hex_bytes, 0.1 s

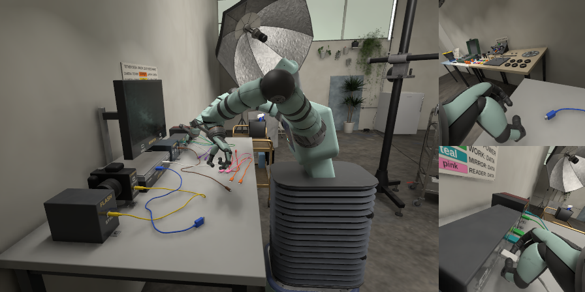R -216 380 1379, -51 86 8, 11 -2 99, 3, tips 14 28 90, 15 49 91, 5 38 52. L -17 281 714, -32 87 -38, -76 0 65, 13, tips 14 -22 90, 14 -57 92, 5 -37 62. Base. Camera 423, -1 27 96, 100 2 0

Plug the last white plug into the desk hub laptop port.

8137FA8087FD81B818FFF800800800800800800800800800800800800800800800D6D800800800800800800800800800800800800
